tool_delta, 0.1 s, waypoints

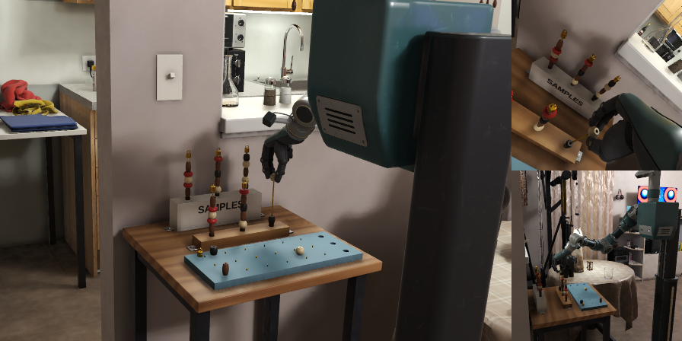R 67 414 1474, -3 100 4, -51 -5 86, 14, tips 15 33 124, 24 62 124, 7 62 125, -10 41 60, -21 40 54. Base. Camera 574, 1 26 96, 100 -5 0

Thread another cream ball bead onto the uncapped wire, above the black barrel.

R500500504500500500486t500504500i500500500m500497499r500501501l500500501 B500499500
